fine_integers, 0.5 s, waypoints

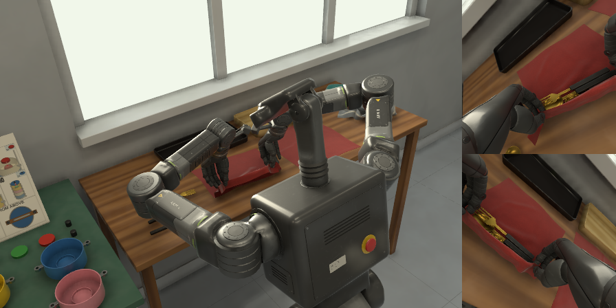R 498 -209 40, -33 1 -94, 94 -1 -33, 0, tips 16 45 122, 21 57 125, 4 54 124, -13 52 122, -28 54 109. L 513 -15 43, -33 -1 -94, -94 0 33, 0, tips 16 -44 122, 22 -57 125, 4 -55 124, -12 -53 122, -28 -55 109. Base. Camera -510 584 937, 71 -44 -55, -56 -83 -6
49776,-20873,3962,-20427,-20241,3341,0,1586,4501,12198,2129,5676,12501,369,5421,12404,-1261,5197,12152,-2801,5435,10932,51275,-1519,4279,20365,-20342,-3387,0,1649,-4402,12197,2164,-5725,12465,402,-5519,12358,-1248,-5345,12169,-2803,-5483,10949,0,0,0

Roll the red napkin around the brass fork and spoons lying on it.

51434,-20979,4277,-19969,-19687,3704,0,1703,5463,11805,2094,4917,12251,387,5294,12353,-1263,5371,12154,-2790,5479,10934,52751,-1354,4518,19908,-19791,-3735,97,1703,-5338,11811,2088,-4934,12175,409,-5400,12303,-1249,-5393,12168,-2784,-5575,10952,51,20,1
